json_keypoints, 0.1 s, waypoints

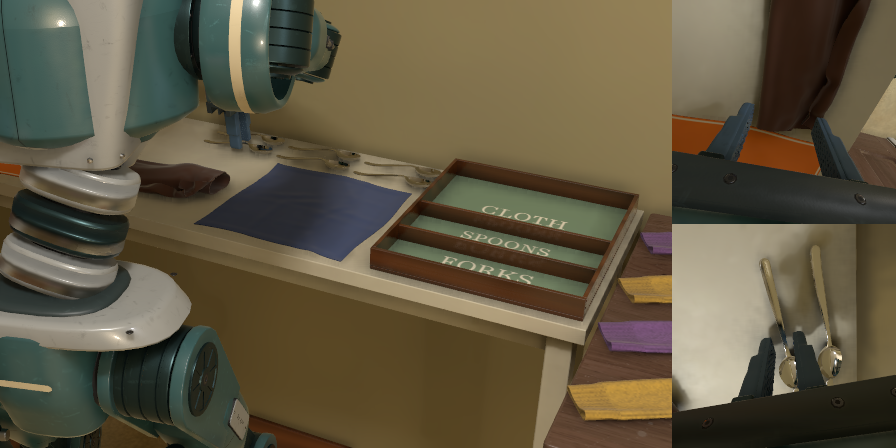R 599 -33 23, 13 -5 -99, 96 -25 14, 20. L 473 153 67, -1 0 -100, -98 21 1, 60. Base. Camera -992 -493 719, 87 16 -46, 18 -98 1
{"right": {"points": [583.3, -27.4, 142.2, 580.0, -27.9, 20.6, 618.0, -37.9, 26.1]}, "left": {"points": [473.6, 152.7, 187.2, 433.6, 161.0, 67.5, 511.5, 144.3, 66.8]}, "base": [0.0, 0.0, 0.000]}

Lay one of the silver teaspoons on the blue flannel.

{"right": {"points": [584.1, -27.9, 140.1, 580.6, -28.3, 18.6, 618.7, -38.2, 24.0]}, "left": {"points": [472.2, 152.6, 187.1, 432.8, 162.2, 67.3, 510.6, 144.6, 66.9]}, "base": [-0.1, -0.1, 0.001]}
